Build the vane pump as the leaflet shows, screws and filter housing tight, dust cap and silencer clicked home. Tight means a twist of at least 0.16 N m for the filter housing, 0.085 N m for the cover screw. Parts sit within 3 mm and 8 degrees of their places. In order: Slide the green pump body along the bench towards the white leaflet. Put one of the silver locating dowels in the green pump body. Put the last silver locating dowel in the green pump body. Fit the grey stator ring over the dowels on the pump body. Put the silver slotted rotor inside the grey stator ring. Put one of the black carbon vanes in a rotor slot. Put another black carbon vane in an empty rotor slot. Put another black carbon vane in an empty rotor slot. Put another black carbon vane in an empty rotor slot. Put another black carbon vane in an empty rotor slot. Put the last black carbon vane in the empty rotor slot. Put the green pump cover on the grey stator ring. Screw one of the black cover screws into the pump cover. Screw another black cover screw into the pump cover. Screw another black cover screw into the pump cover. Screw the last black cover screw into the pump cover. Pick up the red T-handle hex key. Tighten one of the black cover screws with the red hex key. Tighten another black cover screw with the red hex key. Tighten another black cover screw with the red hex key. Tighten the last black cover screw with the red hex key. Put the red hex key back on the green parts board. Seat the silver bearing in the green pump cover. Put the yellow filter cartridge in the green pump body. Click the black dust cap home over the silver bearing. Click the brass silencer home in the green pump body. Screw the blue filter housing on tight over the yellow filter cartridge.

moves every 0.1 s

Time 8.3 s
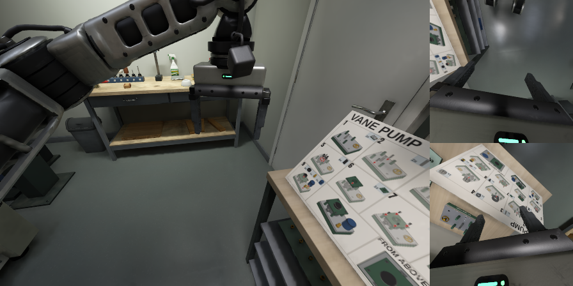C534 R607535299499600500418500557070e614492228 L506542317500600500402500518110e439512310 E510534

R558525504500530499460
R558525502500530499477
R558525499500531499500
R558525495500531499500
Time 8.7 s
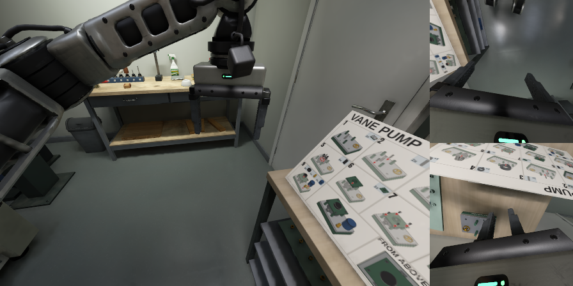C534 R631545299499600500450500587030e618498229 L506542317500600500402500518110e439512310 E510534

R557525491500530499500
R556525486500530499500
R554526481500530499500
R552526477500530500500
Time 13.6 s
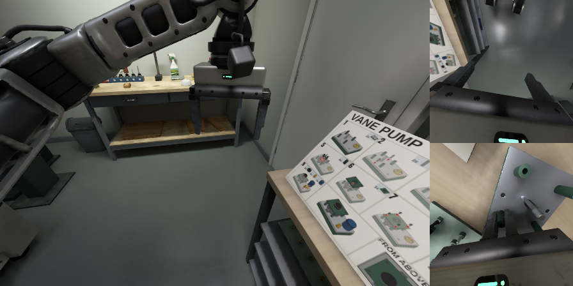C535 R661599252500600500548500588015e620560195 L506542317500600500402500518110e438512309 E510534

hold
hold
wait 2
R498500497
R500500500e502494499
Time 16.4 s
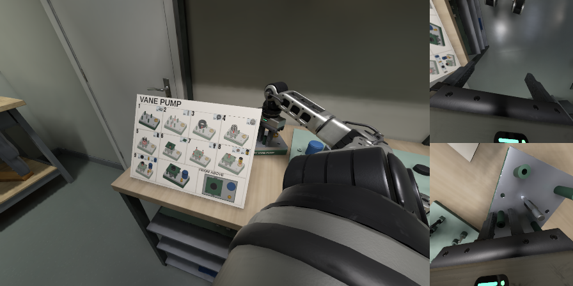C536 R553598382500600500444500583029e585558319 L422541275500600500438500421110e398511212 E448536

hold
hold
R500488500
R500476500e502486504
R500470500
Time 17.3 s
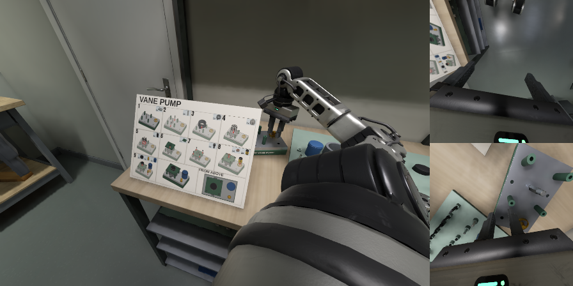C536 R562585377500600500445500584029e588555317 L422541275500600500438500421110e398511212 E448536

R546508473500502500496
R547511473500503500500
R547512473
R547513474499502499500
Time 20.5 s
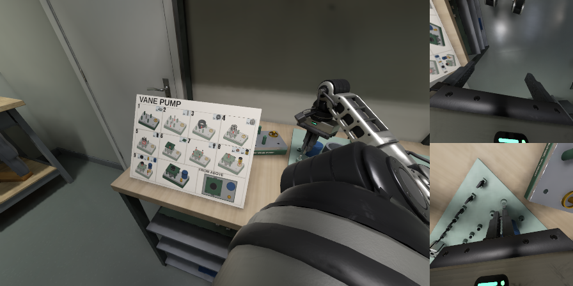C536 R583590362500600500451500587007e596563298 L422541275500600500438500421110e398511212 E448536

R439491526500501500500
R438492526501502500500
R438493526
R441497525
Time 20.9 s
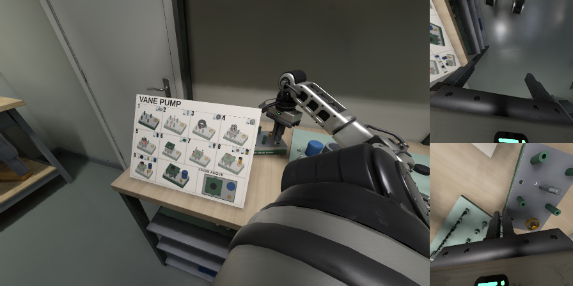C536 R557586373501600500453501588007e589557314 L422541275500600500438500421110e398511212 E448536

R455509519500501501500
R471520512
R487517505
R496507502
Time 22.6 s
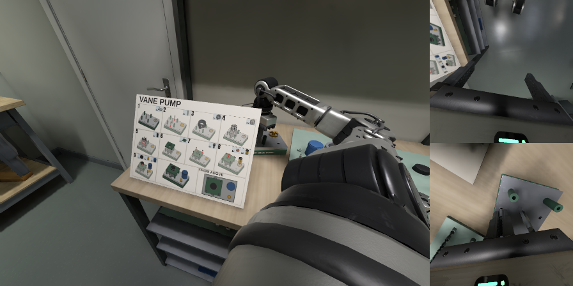C536 R544594379501600501454500589007e585551322 L422541275500600500438500421110e398511212 E448536

hold
hold
R500500500
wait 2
R500506500
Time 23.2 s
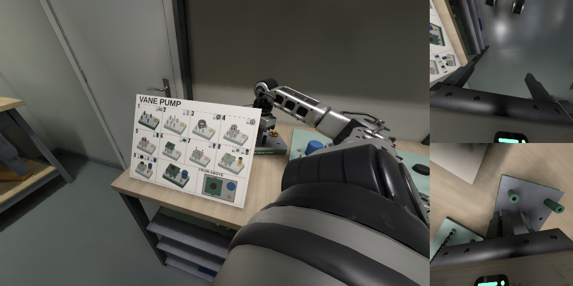C536 R544595379501600501454500589007e585552322 L422541275500600500438500421110e398511212 E448536

R500511500
R500509500
R500503500500500500514
hold
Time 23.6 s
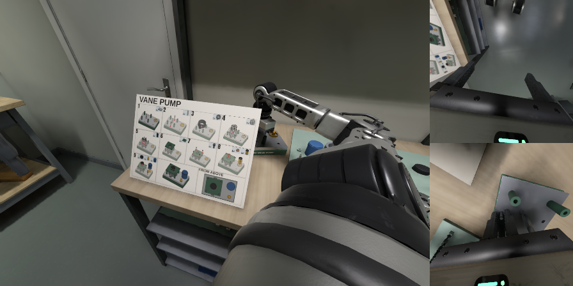C536 R544598379501600501454500589021e585552321 L422541275500600500438500421110e398511212 E448536

hold
hold
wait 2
R500490500
R501480499500501500500
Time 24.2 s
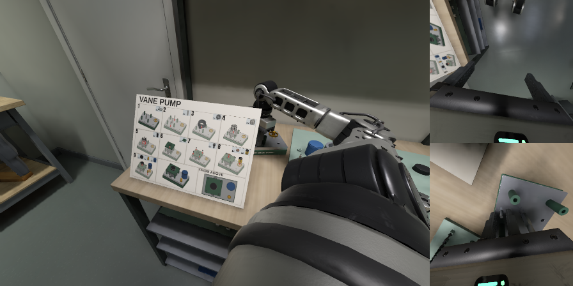C536 R544595379501600501454500589021e585552321 L422541275500600500438500421110e398511212 E448536

R508473497500503500500
R519473492500506500500
R535481486500508501500
R548492481500509500504e516517472
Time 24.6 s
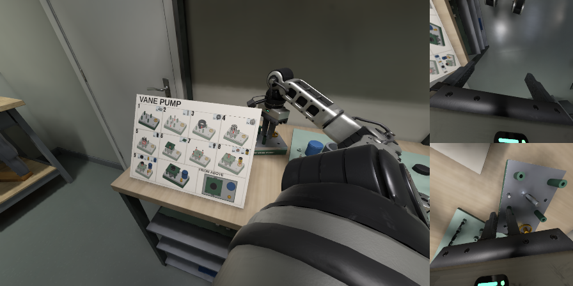C536 R554586375500600501462499593023e587555318 L422541275500600500438500421110e398511212 E448536

R554500479499510500500e518514468
R554502478499510500500e517511467
R554506478500510500500e514512467
R551510480500509499500e512509468
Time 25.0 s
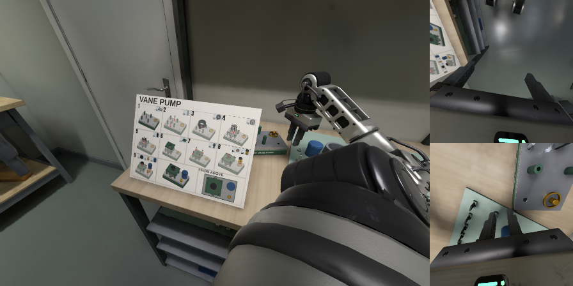C536 R577587366500600501476499597025e594561304 L422541275500600500438500421110e398511212 E448536

R537518486499508499500
R521522492499506500500
R508516497500503500500
R502506499
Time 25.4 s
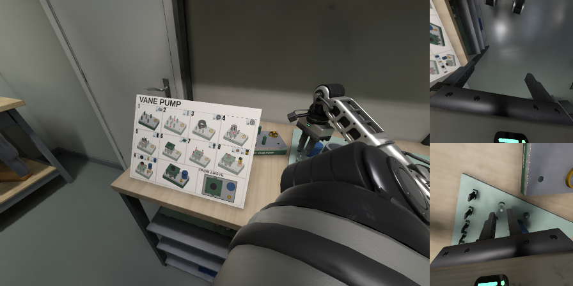C536 R585594362500600500483500599025e596564296 L422541275500600500438500421110e397511212 E448536

hold
R500500500
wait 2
R500509500
R500518500
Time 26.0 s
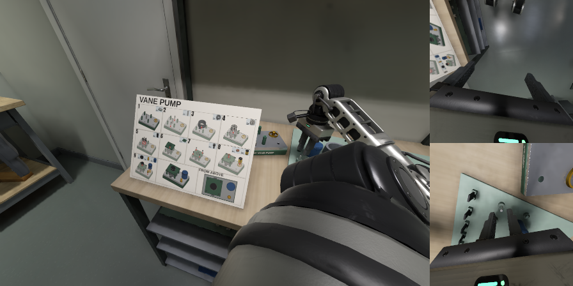C536 R585595362500600500483500598025e596565295 L422541275500600500438500421110e398511212 E448536

R500521500
R500517500
R500510500
hold
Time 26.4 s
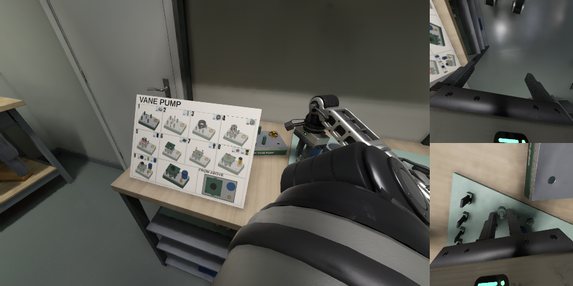C536 R585602362500600500483500598025e596566294 L422541275500600500438500421110e398511212 E448536

hold
R500500500500500500476
hold
hold
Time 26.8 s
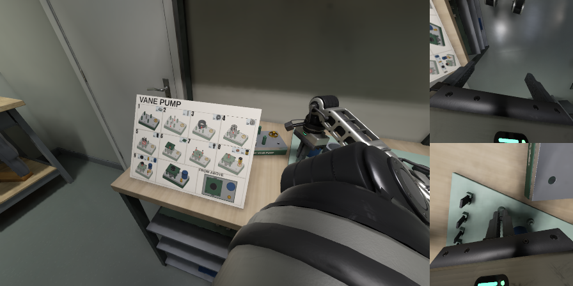C536 R585603362500600500483500598007e596566294 L422541275500600500438500421110e398511212 E448536

hold
hold
hold
R500485500
R498471502
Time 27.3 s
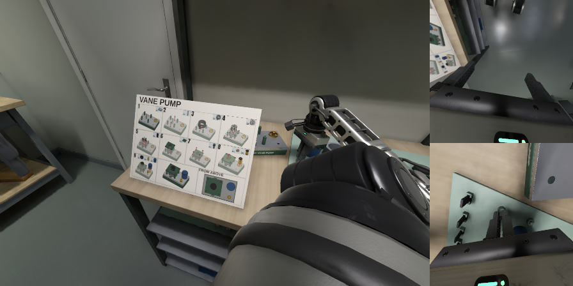C536 R585601362500600500483500599007e596566294 L422541275500600500438500421110e397511212 E448536

R488469511
R477475522500501500500
R467481534
R461485540500501500500
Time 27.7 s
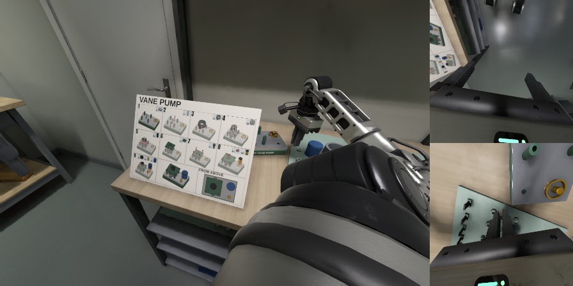C536 R576589371500600500484500599007e593560306 L422541275500600500438500421110e398511212 E448536

R458487542500501500500
R457487542
R457487543501501500500
R458489543
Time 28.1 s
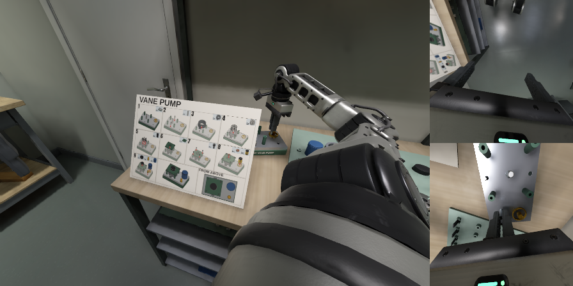C536 R558584389500600499485501599007e584547324 L422541275500600500438500421110e398511212 E448536

R459498541501501500500
R462509537501501501500
R476521525501501501500
R490528512
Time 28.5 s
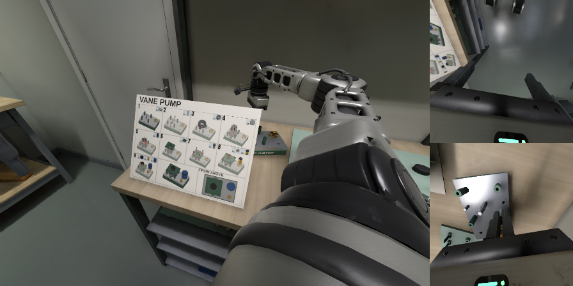C536 R544586404501600500486500599007e569530336 L422541275500600500438500421110e398511212 E448536

R498521503
R500508501
R500501500500500500500
hold
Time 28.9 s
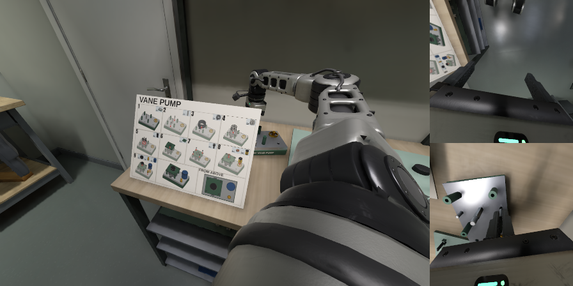C536 R543592405500600500487500599007e568530337 L422541275500600500438500421110e398511212 E448536

hold
R500503500
R500506500500500499500e497495500
R500508500
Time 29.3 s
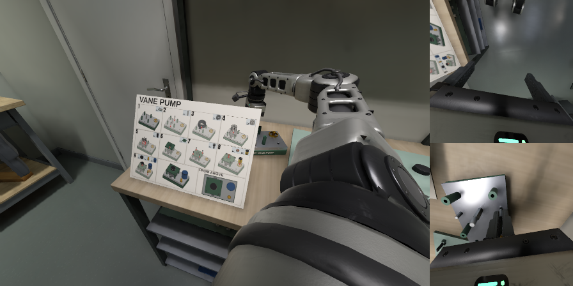C536 R543593405501600500487500599007e567530337 L422541275500600500438500421110e398511212 E448536

R500506500
R501505500
R500502500
hold
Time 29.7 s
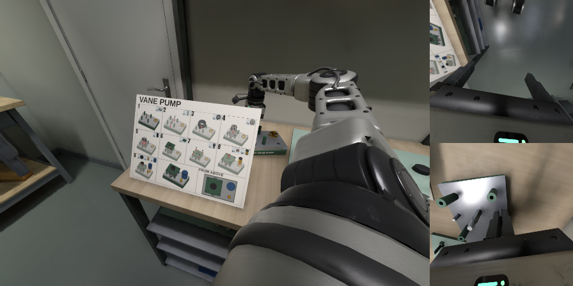C536 R543595405501600500487500599007e567529338 L422541275500600500438500421110e398511212 E448536

hold
hold
R500505500
R500510500
R500508500
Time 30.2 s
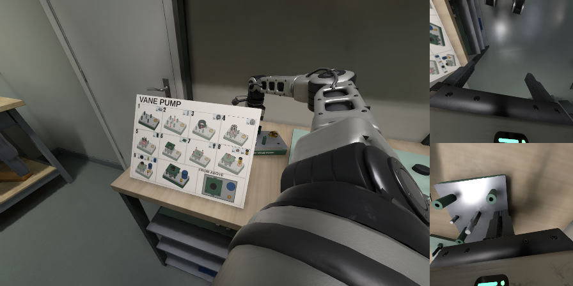C536 R543597405501600500487500599007e567529338 L422541275500600500438500421110e398511212 E448536

R500503500500500500514
hold
hold
hold
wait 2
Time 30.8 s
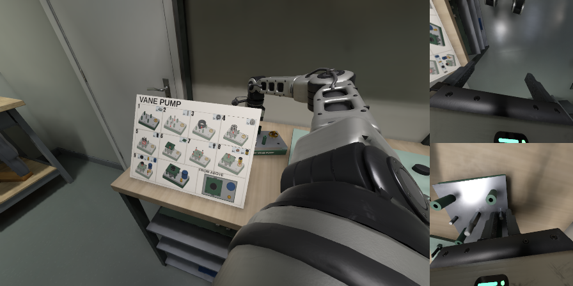C536 R543598405501600500487500599021e567529338 L422541275500600500438500421110e398511212 E448536

R500488500
R500475500
R499464500
R500459500
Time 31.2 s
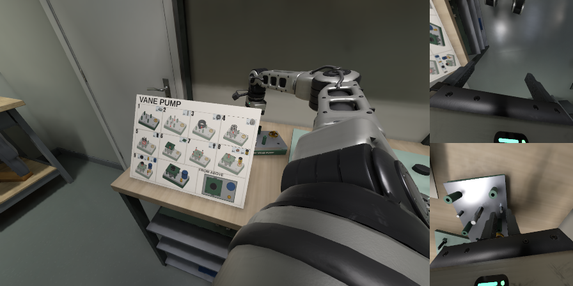C536 R543589405501600500487500599021e568528337 L422541275500600500438500421110e398511212 E448536

R500456500
R500459500
R500474500
hold
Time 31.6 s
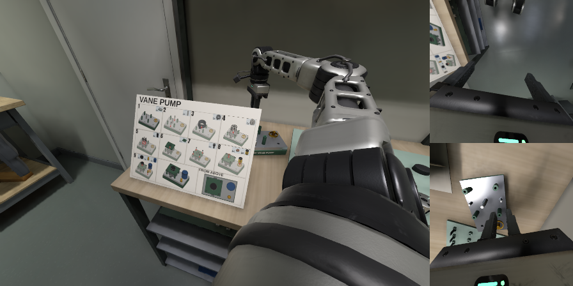C536 R543573405501600501487500599021e567525337 L422541275500600500438500421110e398511212 E448536

hold
hold
hold
hold
R501499500
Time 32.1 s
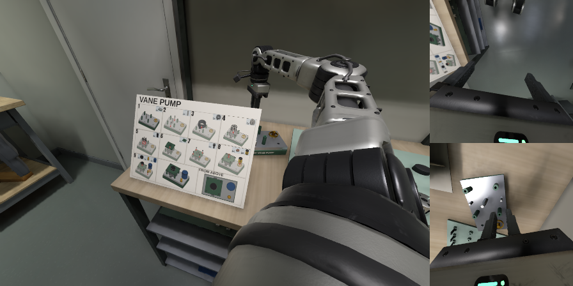C536 R543573405501600500487500599021e567524337 L422541275500600500438500421110e398511212 E448536

R502498500500501500500
R503498500
R504498499500501500500
R506497499500501500500
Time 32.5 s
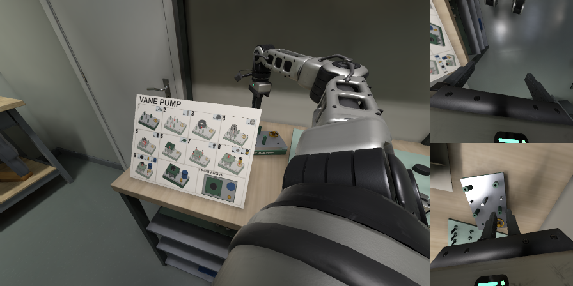C536 R545572404501600500488500599021e568525337 L422541275500600500438500421110e398511212 E448536

R507496499501502500500e504496498
R508496499501502499500
R508496499501502499500
R509497499500502500500
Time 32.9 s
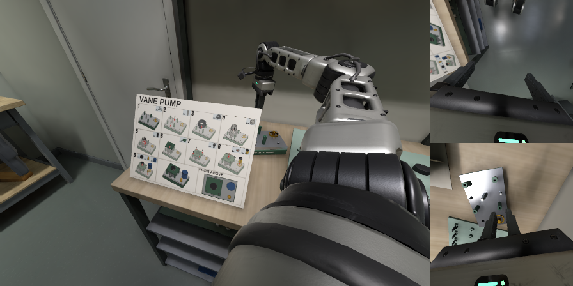C536 R548570404502600501491499600021e569524336 L422541275500600500438500421110e398511212 E448536

R509497498500502500500e505499497
R510497498500503500500e505498497
R510496497500503500500e505500498
R510498497500503500500e505500498
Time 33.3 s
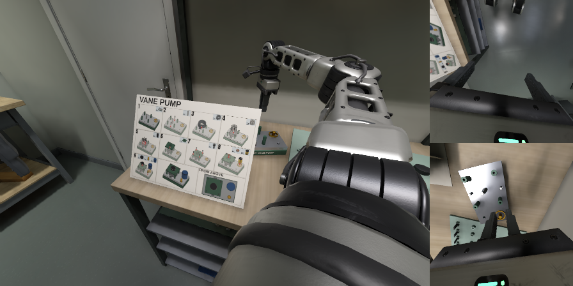C536 R552569403502600501495499600021e572525334 L422541275500600500438500421110e398511212 E448536

R509498497500502500500e506501496
R509499497500502500500e506503496
R508500496499503500500e505503496
R507501496e504504498
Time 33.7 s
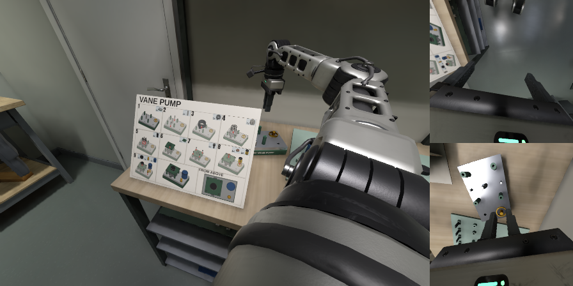C536 R556568402501600501499499600021e574525333 L422541275500600500438500421110e398511212 E448536

R507501496499502500500e505504496
R506501496499502501500e505505496
R504501496499502501500e504505497
R503502496e504506498
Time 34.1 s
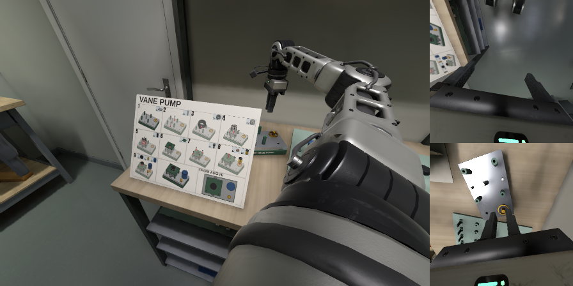C536 R558569400500600500501500600021e576527332 L422541275500600500438500421110e398511212 E448536

R501503496499501500500e503505498
R500502497499501501500e502506500
R499502497499501501500e502507500
R498502498e501506501
